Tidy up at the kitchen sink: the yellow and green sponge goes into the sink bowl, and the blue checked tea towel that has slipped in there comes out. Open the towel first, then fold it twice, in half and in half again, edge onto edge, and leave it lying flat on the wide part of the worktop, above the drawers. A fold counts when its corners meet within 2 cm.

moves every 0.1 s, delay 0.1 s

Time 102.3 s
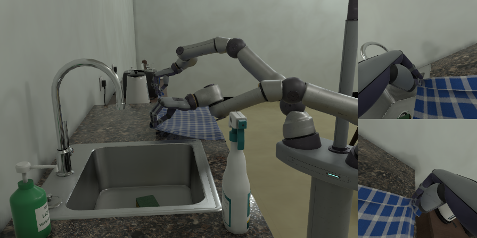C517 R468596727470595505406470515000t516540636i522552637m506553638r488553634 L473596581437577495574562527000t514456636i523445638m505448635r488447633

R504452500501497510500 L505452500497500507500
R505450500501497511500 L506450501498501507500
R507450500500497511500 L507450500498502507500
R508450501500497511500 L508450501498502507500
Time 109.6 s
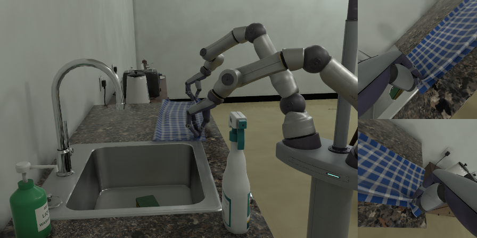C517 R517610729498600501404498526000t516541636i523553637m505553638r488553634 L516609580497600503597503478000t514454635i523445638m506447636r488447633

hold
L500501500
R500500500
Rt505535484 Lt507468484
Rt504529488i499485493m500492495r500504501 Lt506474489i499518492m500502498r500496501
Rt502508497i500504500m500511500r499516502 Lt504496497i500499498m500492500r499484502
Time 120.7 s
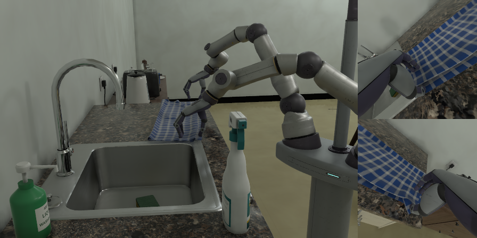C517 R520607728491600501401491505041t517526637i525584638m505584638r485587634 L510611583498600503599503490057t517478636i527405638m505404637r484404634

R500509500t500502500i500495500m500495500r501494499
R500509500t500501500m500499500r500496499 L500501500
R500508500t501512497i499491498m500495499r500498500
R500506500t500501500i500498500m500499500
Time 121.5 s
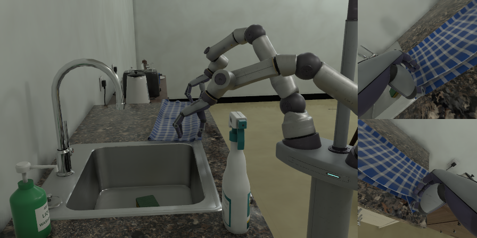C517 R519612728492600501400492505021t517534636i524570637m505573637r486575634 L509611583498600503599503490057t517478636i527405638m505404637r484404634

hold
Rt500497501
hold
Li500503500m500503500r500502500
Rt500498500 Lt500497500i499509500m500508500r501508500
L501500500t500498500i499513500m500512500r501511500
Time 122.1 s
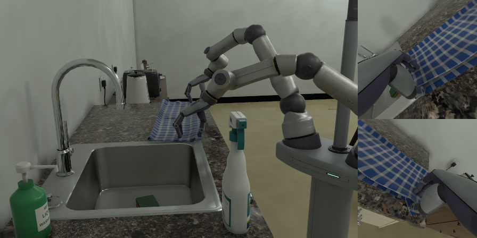C517 R519612728492600501400492505030t516528637i525574638m505575638r486575634 L509611583497600503599503490056t517478636i526406638m506406637r484405634

L502500500500500499500t500494500i499512500m500512500r501512500
L502499500500500498500t500499500i499512500m500512500r501512500
L502499500t500499500i499506500m500510500r501511500
L502500500500500499500t500499500i500505500m500504500r501506500
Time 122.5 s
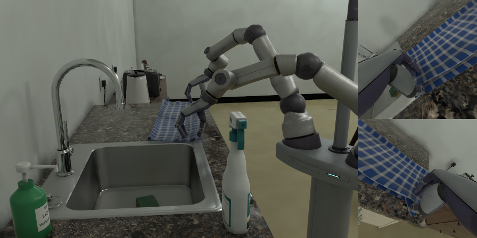C517 R519612728492600501400492505030t516528637i525574638m505575638r486575634 L510611583499600503599501490036t517474636i525422638m505421638r486420634

L502501500499500499500i500503500m500503500r500503500
R500501500500500499500t500499500 Lt500498500i500503500
R500502500500500498500 L501502500500500499500t500501500i500499500m500499500
R500502500500500497500 L500503500t500493499i500505499m500502500
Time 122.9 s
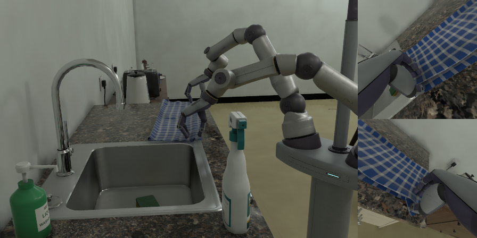C517 R520612728492600501400492505030t516528637i525574638m505575638r486575634 L511611583500600502599500490031t517473636i525426638m505425638r486425634

L500503499t500499500i500501500m500501500
Lt500495499i500503499r500504500
Lt501486497i499508498m500505499r501506500
L500501500t500499500i500501500m500501500r500502500
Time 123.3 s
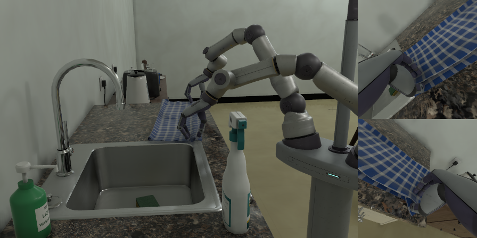C517 R520612728495600501400495505030t516528637i525574638m506575638r486575634 L511612583501600502599500490025t517469636i524429637m506426637r486427634

Lt500496500i500502500m500502500r500503500
Lt500496500i500503500m500502500r500503500
Lt500497500i500502500m500501500
Lm500501500r500503500
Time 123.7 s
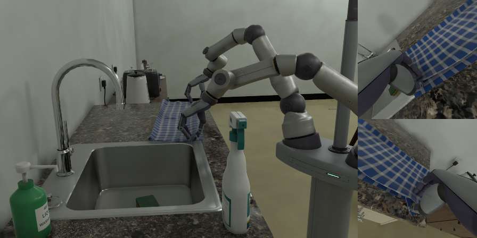C517 R520612728495600501400495505030t516528637i525574638m506575638r486575634 L511612583501600502599500490013t517461635i524434637m506430637r487432634

Rt500499501i500498500m500498500r500498500 Li500500501m500501500r500503500
Rt500504501i499494500m500494500r500494500 Lt501491497i500506498m500504499
Rt500504500 Lt502479492i499514496m500508498r500502500
Rt500506500i499494500m500494500r501494500 Lt503472487i499517493m500510497r500502500
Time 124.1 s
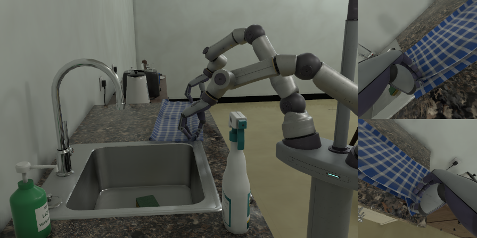C517 R520612728495600501400495505025t516530637i524571638m506571638r486571634 L511612583501600502599499490005t518457634i524437636m506433636r487435634

R499502500t500506500i499494500m500494500r501494500 Li499515494m500509497
Rt500505500i499494500m500494500r501494500 Lt503477489i499516493m500508497r500502500
Rt500506500i499494500m500494500r501494500 Lt503477489i499517493m500508497r500502500
Rt500506500i499494500m500494500r501494500 Lt503476489m500508497r500503500
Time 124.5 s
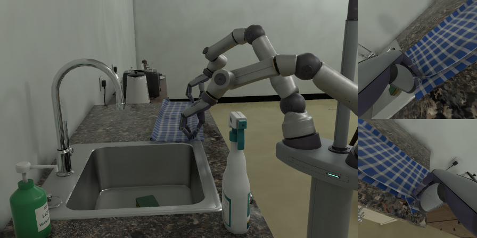C517 R520612728495600501400495505013t517535637i524564638m506565638r487565634 L511612583501600502599499490000t518453633i523438636m506437636r487437634

Rt500506499i499494499m500494499r501494500 Lt503476488i498519492m500509497
Rt500507499i499493499m500493499r501494500 Lt503475488r500503500
Rt500507499i499494499m500493499r501494500 Li498520492
Rt500502500 Lm500509496
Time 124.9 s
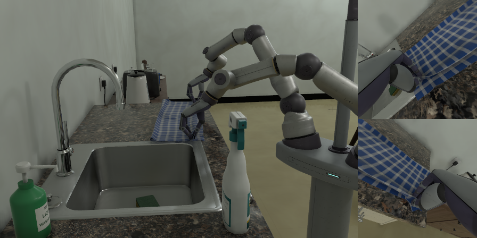C517 R520612728495600501400495505002t516539637i523557638m506559638r488557634 L511612583501600502599500490000t518452633i523437637m505438636r487440634

Rt500506499m500497499 Lt503474487i498521491m500510496r500502499
Rt502522492i499488495m500493496
Rt504535485i498480491m500489494 Li498521491
Rt505541480i498476489m500487493 Li498522491
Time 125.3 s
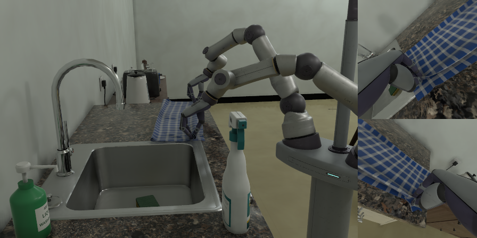C517 R519612728495600501400495505000t517541638i523556638m506556638r488553634 L511612583501600502599500490000t518452634i523437637m506438637r488442634

L500501500t503473486m500510495r500501500
Lr500502500
Ri498476488 Lt503472486i498522490
hold
Lm500510496
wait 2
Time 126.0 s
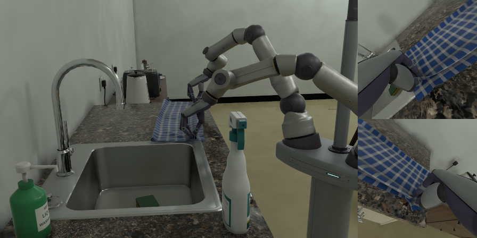C517 R520612728495600501400495505000t517542638i523556638m505555638r488553634 L511612583501600502599500489000t518453634i523438638m506439637r488443634

R498498500 L500497500500500501500t503471485i498523490m500511495r500501500
R496493501 L499492500500500502500
R490486502 L496486500501500504500
R485480502 L493481500501500505500r500501500
R480478502 L491479499501500505500
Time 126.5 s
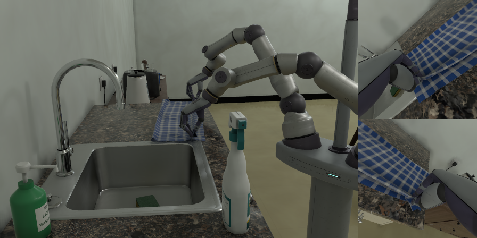C517 R517608729495600501400495505000t517542638i523556638m506555638r488553634 L510608583497600503599504489000t518452634i523438638m505441637r488444634

R477479502 L489479499500500505500i498524489
R480483501 L490484499500500504500
R486488501 L493489500t503471485
R493493501 L497494500500500501500
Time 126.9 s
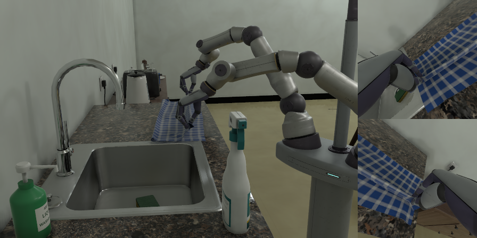C517 R508600729495600501400495505000t517542638i523556638m506555638r488553634 L505600583490599503599510489000t518452634i523438638m505441637r488444634

L499498500500500501500
R500500500
Lm500510495r500501500
hold
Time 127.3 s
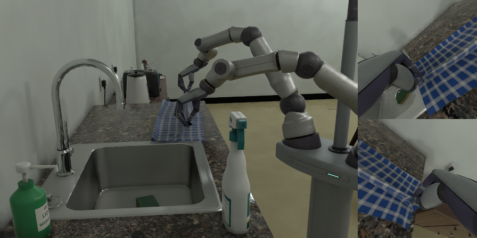C517 R507599730495600501400495505000t517542638i523556638m505555638r488553634 L505599583489599504599511489000t518452634i523438638m505441637r488444634

hold
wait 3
R499499500 L499499500
R494496500500500501500 L496496500500499502500
R487493499 L491493500501497505500
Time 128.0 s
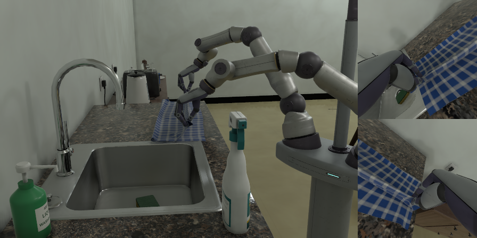C517 R507599729495600501400494505000t517542638i523556638m506555638r488553634 L504598583489599504599511490000t518452634i523438638m506441637r488445634

R475487499500500503500 L483487499502495509500
R465481498500500505500 L475481498503493512500
R462477498500500506500 L472478498502492514500
R464477497500500507500 L473478498502492516500
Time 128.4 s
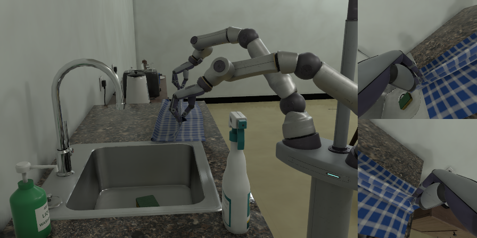C517 R497593729490600501401490505000t517542638i523556638m506555638r488553634 L497593582477597505597523497000t518452634i523438638m506441637r488445634

R469478498501500509500 L477478499501492517500
R474478498501500511500 L480480500501493516500
R478478498500500512500 L481481501500493516500
R479478498500500513500 L481482500500493517500
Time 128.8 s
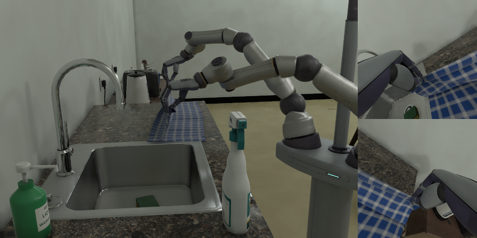C517 R483583728478598501403478505000t517542638i523556638m506555638r488553634 L486583582455589503589544509000t518452634i523438638m506441637r488445634

R479478499500500513500 L481481501500492517500
R479480499501500513500 L482482500500492516500
R483484499501500510500 L485484501500494514500
R488489499500500507500 L489489499500496510500
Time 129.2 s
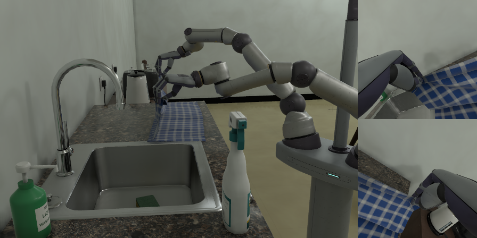C517 R472573728459591502409459504000t517542638i523556638m505555638r488553634 L477574582434575495573566519000t518452634i523438638m505442637r488445634

R497499500499500501500 L496499500501499503500
R506510501500500495500 L504509500501501496500
R513519501500500490500 L510517499501504490500
R517526501499500487500 L513523500501506486500
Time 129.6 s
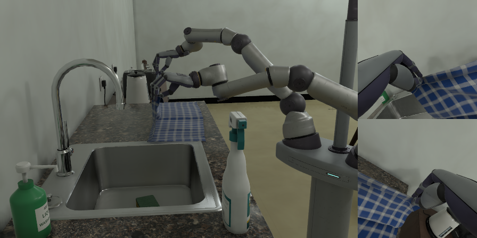C517 R471573727459591502409459504000t517542638i523556638m505555638r488553634 L476574582432573495571568520000t518452634i523438638m505442637r488445634

R520528501499500485500 L515524499501506483500
R521528502500500484500 L517525500500506483500
R522524502500500484500 L520522501499507484500
R524522502499500483500 L522521500499507483500
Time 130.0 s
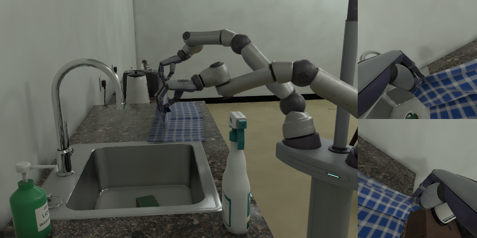C517 R481586728481598501402481505000t517542638i523556638m505555638r488553634 L484586582452588502587547513000t518452634i523438638m505441637r488445634

R526520502499500483500 L525518501499508483500
R527519502500500483500 L526519502498508484500
R527517501500500484500 L525517501498508485500
R524516501500500486500 L523516502498507485500
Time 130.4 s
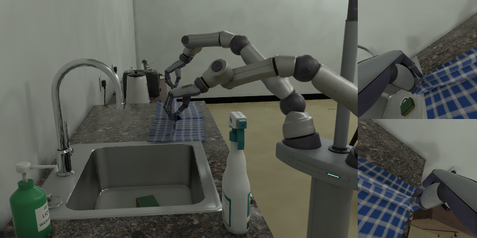C517 R492594729503600500400503505000t517542637i523556639m506555638r488553634 L493593582471596504596528503000t518452634i523438638m506441637r488445634

R518512501500500489500 L518512502499506488500
R512508501499500492500 L512509501499504492500
R506504500 L506505500500502496500
R502501501 Lt504471485
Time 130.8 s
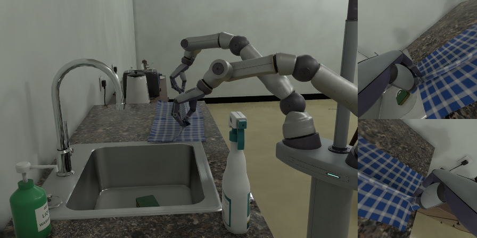C517 R501599729519598499402519505000t517543637i523557639m505555638r488553634 L502599583488599504599512494000t518452634i523438638m506441637r488445634

hold
hold
hold
hold
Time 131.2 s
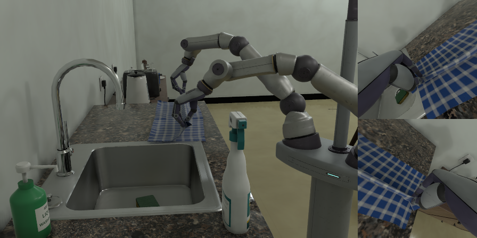C517 R501599729520598499402520505000t517543637i523557639m505555638r488553634 L502599583489599504599511493000t518452634i523438638m505441637r488445634

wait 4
R502500499500500498500 L501499501500500499500
R504499498 L503499502
R504499498500500498500 L504499502499500499500
R504498498500500498500 L504498502499500499500
R502500499500500498500 L502499502500500499500
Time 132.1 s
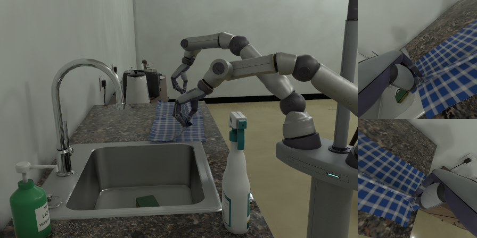C517 R503599729522597499403523505000t517543637i523557639m505555638r488553634 L503599583491599504599510493000t518452634i523438638m505441637r488445634

hold
hold
hold
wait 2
R501501501 L500501498500500498500
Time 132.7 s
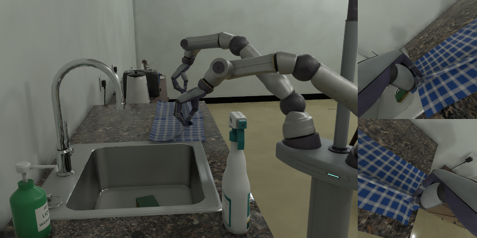C517 R503599728524597499403524505000t517543637i523557639m505555638r488553634 L504599584491600504599509493000t518452634i523438638m506441637r488445634

R502503503500499499500 L501503496500500497500
R506507503500498498500 L504508497499500495500
R509512502500498498500 L507511499499500494500
R509514501500498499500 L507514501499500495500
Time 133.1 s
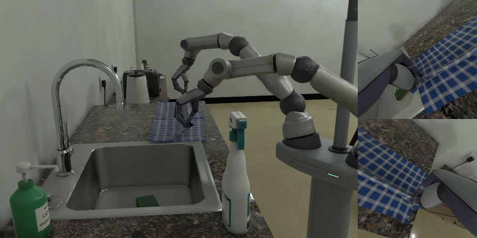C517 R504601729526597499403526504000t517543637i523557639m505555638r488553634 L505600583496600503600504493000t518452634i523438638m506441637r488445634

R507515500500498501500 L505515500499500496500
R502514499500497504500 L500515500500500499500
R497512499500497507500 L496513500500500502500
R493510499500498510500 L492511500500500505500
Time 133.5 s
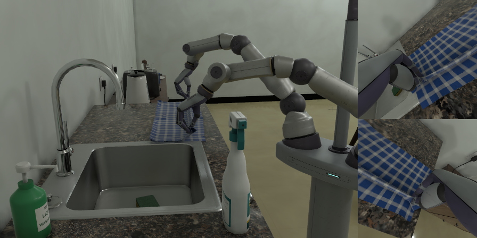C517 R507607729523597500403523499000t517543637i523557639m506555638r488553634 L506607583500600503600500493000t518452634i523438638m505441637r488445634

R491508499499498512500 L489508500501500507500
R491506499499498512500 L490506500501500507500
R493505500500499509500 L493505501500500506500
R496502499500500505500 L496503500
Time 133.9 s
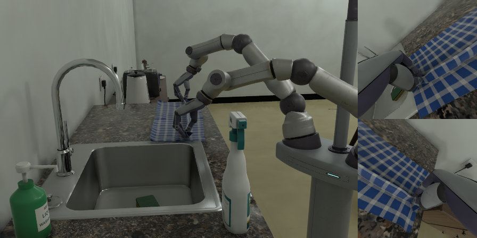C517 R503611729508600500400508497000t517543637i523557639m505555638r488553634 L503610583493600503599508493000t518452634i523438638m506441637r488445634

R499501499500500502500 L498501500
hold
hold
R503500500500498501500 L503500500
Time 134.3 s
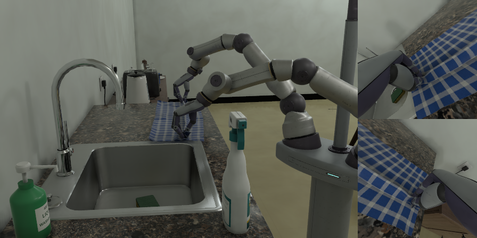C517 R502611729503600500400503497000t517543637i523557639m505555638r488553634 L501611583490599503599511493000t518452634i523438638m505441637r488445634

R506500500500497502500 L507500501500500499500
R511500500499495503500 L510499502500500498500
R512500499499494504500 L511500502
R511499499499495504500 L510500502500500498500
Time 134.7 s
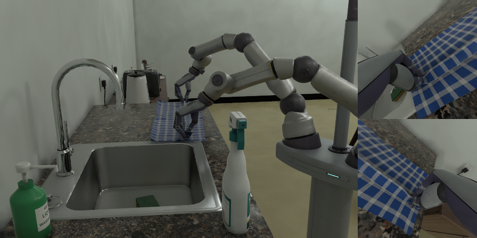C517 R504611729501600500400501492000t517543637i523557639m505555638r488553634 L504611583491600503599509494000t518452634i523438638m505441637r488445634

R508500499500496503500 L508500501
R505501500 L505500501
hold
hold
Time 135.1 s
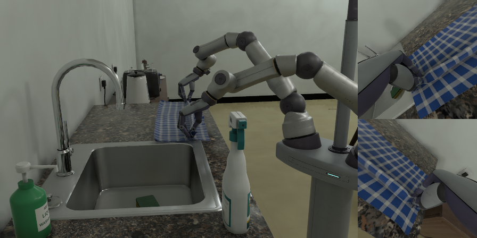C517 R508611728496600500401496486000t517543637i523557639m505555638r488553634 L507611584493600503599508494000t518452634i523438638m506441637r488445634

hold
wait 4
R500502500500498500500 L500502500500500499500
R500504501500497500500 L500504500
R500505501499497501500 L499505501500501499500
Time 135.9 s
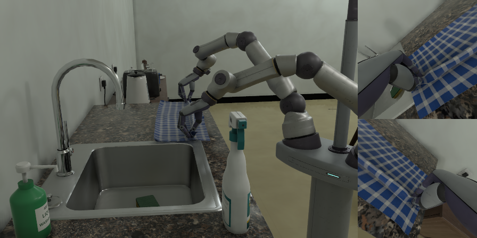C517 R508611728496600500401496485000t517543637i523557639m505555638r488553634 L507611584493600503600507494000t518452634i523438638m505441637r488445634

R501505500499497501500 L500505500
R501504500500498500500 L500504500500500499500
hold
hold
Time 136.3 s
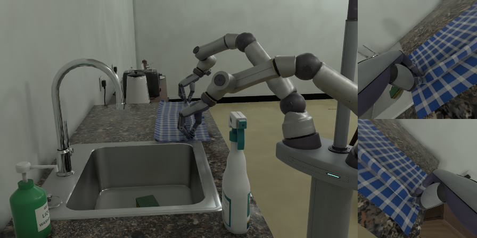C517 R508612728496600499402496481000t517543637i523557639m505555638r488553634 L507612584494600503600506493000t518452634i523438639m506441637r488446634

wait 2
Rt502526488
Rt495485500
Rt494477501
Rt492468501
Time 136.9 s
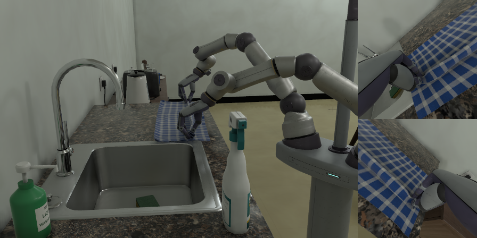C517 R508612728496600499402496481000t515535637i522549636m505550636r488553634 L507612584494600503600506493000t518452634i523438639m506441637r488446634

Rt494473500
Rt495478499
Rt496482498
Rt496485498
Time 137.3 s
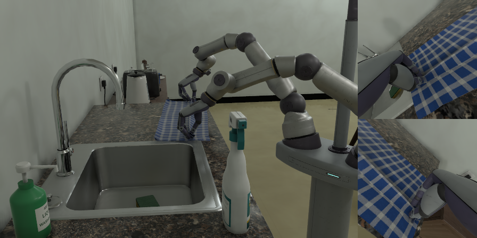C517 R508612728496600499402496481013t510508638i521532626m506543632r488553634 L507612584494600503600506493000t518452634i523438639m506441637r488446634

hold
hold
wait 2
Lt499493497i500506497m500495500r499493500
Lt494524503i501494500
